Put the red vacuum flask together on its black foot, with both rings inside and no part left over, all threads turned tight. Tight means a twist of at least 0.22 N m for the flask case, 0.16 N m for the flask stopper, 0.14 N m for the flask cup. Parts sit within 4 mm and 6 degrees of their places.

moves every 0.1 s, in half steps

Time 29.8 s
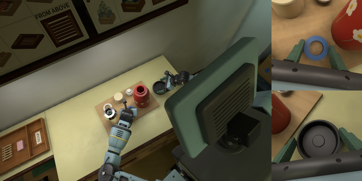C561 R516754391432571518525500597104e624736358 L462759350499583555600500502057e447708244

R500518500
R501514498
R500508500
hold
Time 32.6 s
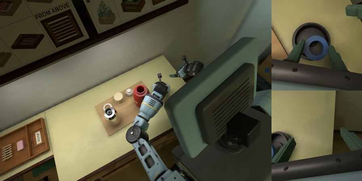C561 R547743417454575548573500569110e638731360 L520750389511583554598500481057e479707289

L488498541502502501500
L492500518
hold
hold
hold
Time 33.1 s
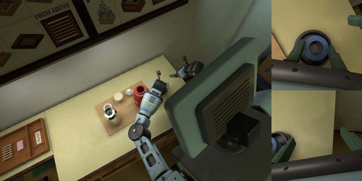C561 R547743417454575548573500569110e638731360 L519749393511583555598500480057e482706292

L497508501
L496516500
L496526498
L496532498498500499500
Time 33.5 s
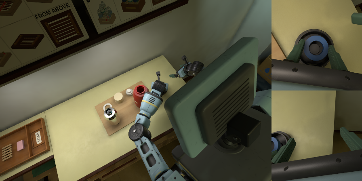C561 R547743417454575548573500569110e638731360 L518753393511583555598500480057e483707291

L500532500
L503526499
L501520498
L500516500
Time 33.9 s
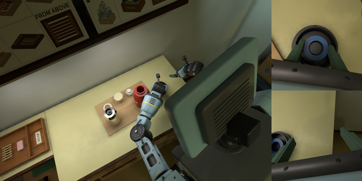C561 R547743417454575548573500569110e638731360 L518759392511583554598499480057e484709291

L500512500
L500508500
hold
hold
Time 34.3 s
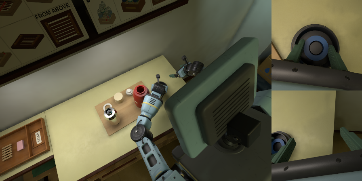C561 R547743416454575548573500569110e638731360 L518760392512583554598499480057e485710291

L500502500500500500510
L500500500500500500509
hold
R498498499 L500496500
